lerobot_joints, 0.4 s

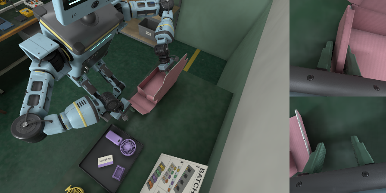R joints 116 56 -100 124 -112 59 -99, 478 -184 814, 30 27 -91, -8 -95 -31, 50. L joints 125 50 -113 119 51 -60 77, 540 220 803, 50 -5 -86, -10 -100 1, 20. Torso joints 353. Base. Camera 723 -425 1596, -26 44 -86, 84 55 2
{"right_j1.pos": 116.1, "right_j2.pos": 56.3, "right_j3.pos": -99.9, "right_j4.pos": 124.4, "right_j5.pos": -112.4, "right_j6.pos": 59.1, "right_j7.pos": -99.1, "right_grip.pos": 46, "left_j1.pos": 124.6, "left_j2.pos": 50.4, "left_j3.pos": -113.5, "left_j4.pos": 118.8, "left_j5.pos": 50.7, "left_j6.pos": -60.1, "left_j7.pos": 77.2, "left_grip.pos": 18, "t1.pos": 352.9, "forward.pos": 0.0, "left.pos": 0.0, "turn_left.pos": 0.0}

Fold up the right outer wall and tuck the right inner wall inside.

{"right_j1.pos": 116.0, "right_j2.pos": 53.0, "right_j3.pos": -99.8, "right_j4.pos": 123.7, "right_j5.pos": -113.3, "right_j6.pos": 59.2, "right_j7.pos": -96.1, "right_grip.pos": 46, "left_j1.pos": 123.5, "left_j2.pos": 50.4, "left_j3.pos": -113.9, "left_j4.pos": 118.9, "left_j5.pos": 48.1, "left_j6.pos": -59.8, "left_j7.pos": 78.8, "left_grip.pos": 18, "t1.pos": 352.6, "forward.pos": 0.0, "left.pos": 0.0, "turn_left.pos": 0.0}
